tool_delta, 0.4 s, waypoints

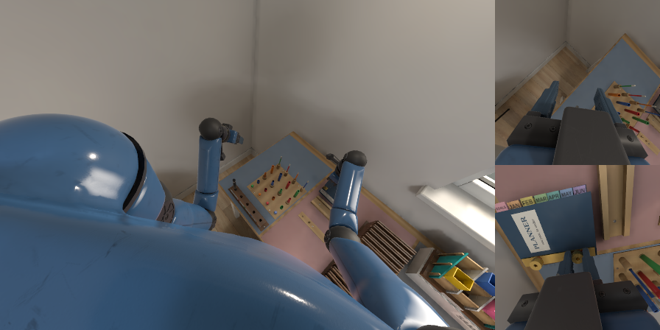R 419 765 351, 0 100 0, -80 0 -60, 21. L -66 590 495, 24 83 51, 95 -9 -31, 70. Base. Camera 1595, 0 86 52, 100 0 0

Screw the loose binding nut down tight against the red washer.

R501500500500500550490 L500500499 B500499500
